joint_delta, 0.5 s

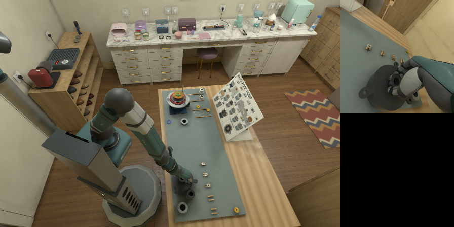R joints 91 26 135 -19 0, 65 -446 958, 0 0 -100, -2 -100 0, 33, tips 15 23 124, 21 71 125, 4 72 125. Torso joints 720. Base. Camera -245 -501 1921, 58 24 -78, 37 -93 0

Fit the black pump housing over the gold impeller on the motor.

R499470506524501485t503538485i499474491m501486496 B500500500
